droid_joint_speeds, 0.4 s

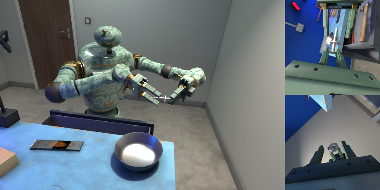R joints 110 33 -72 105 56 -71 15, 727 -61 998, 88 35 -32, -44 33 -84, 58. L joints 110 10 -61 36 -71 75 -164, 770 -13 1000, 17 -95 -26, -25 21 -95, 23. Torso joints 110. Camera 1178 -502 1313, -70 56 -43, 60 80 5

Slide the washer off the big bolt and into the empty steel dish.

[-0.03, -0.17, 0.00, -0.11, -0.17, -0.12, 0.21, 0.47, 0.00, 0.00, 0.00, 0.00, 0.00, 0.00, 0.00, 1.00, 0.000]
